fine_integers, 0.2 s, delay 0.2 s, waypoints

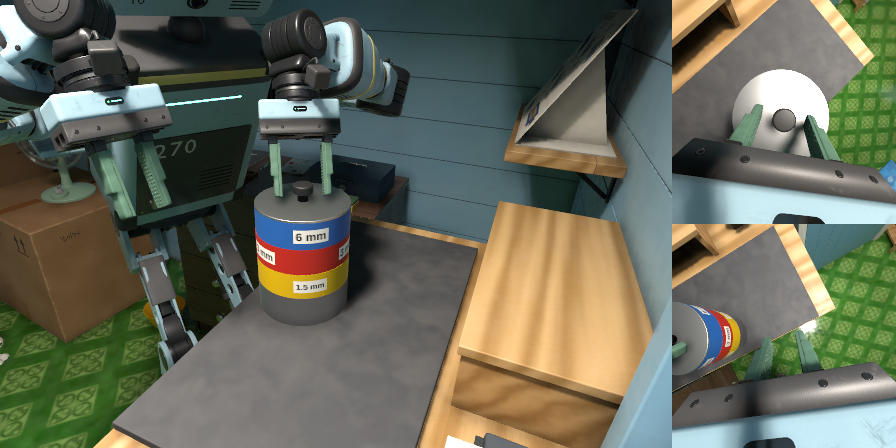R 551 -259 236, 41 6 -91, 17 -99 1, 32. L 560 -45 204, 38 -22 -90, -51 -86 0, 58. Camera 1018 -389 437, -67 59 -45, 66 75 3
55067,-25905,23631,-30293,-2553,-6650,3198,56032,-4518,20380,28453,-7886,6543,5765

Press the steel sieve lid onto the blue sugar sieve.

55021,-25914,23654,-30276,-2687,-6634,3198,56338,-2313,25544,28458,-7898,6563,6979
